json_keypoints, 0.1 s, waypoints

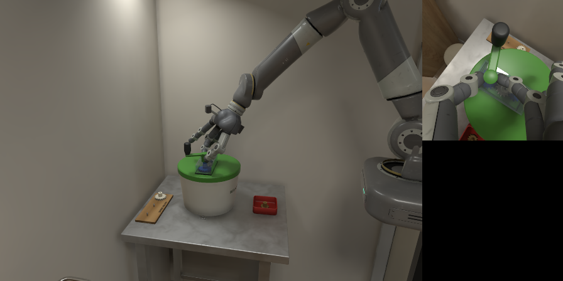R 664 32 236, 44 35 -83, 66 -75 5, 17, tips 0 -25 175, 30 106 172, 0 16 177, -30 106 172. Camera 269 914 612, 37 -87 -32, -92 -39 0
{"arm": {"points": [610.5, -9.6, 335.3, 651.6, 45.6, 235.3, 676.2, 18.0, 237.0], "thumb": [0.0, -24.8, 175.2], "index": [30.3, 106.0, 171.6], "middle": [0.0, 15.5, 177.0], "ring": [-30.3, 105.7, 171.8]}}

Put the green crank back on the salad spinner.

{"arm": {"points": [611.3, -8.0, 320.4, 656.5, 40.2, 219.6, 671.3, 23.4, 220.7], "thumb": [0.0, 2.8, 163.3], "index": [30.3, 107.8, 170.7], "middle": [0.0, -22.7, 156.0], "ring": [-30.3, 108.7, 169.7]}}
